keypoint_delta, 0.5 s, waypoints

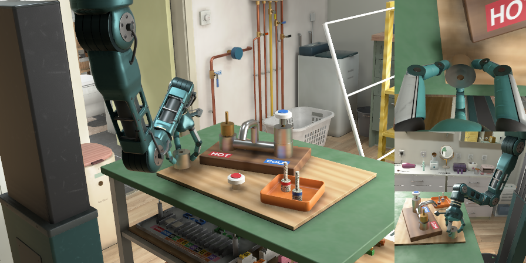R -87 576 1462, 0 100 0, 26 0 -97, 51, tips 0 -33 152, 30 17 152, -29 17 152. Base. Camera 631, -2 32 95, 100 6 0

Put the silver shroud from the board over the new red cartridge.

R518417508501500485497499515t500510497i487492495m514492495 B500500500
